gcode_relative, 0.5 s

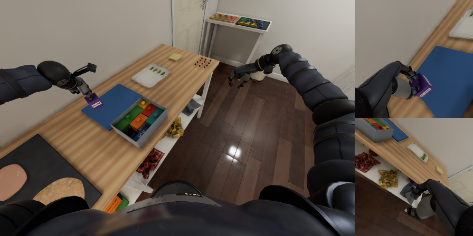R 648 -360 124, -1 2 -100, 57 82 0, 26, tips 15 26 124, 23 67 126, 7 68 125, -10 41 66, -22 39 59. L 564 410 155, 1 1 -100, -85 -53 -2, 14, tips 15 -35 124, 24 -64 125, 6 -63 125, -10 -42 56, -22 -41 51. Base. Camera 122 -3 571, 57 -3 -82, -5 -100 0

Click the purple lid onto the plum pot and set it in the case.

T2 G91 G1 X-68.7 Y-88.2 Z22.3 A-0.2 B-0.3 C6.1 S0.0
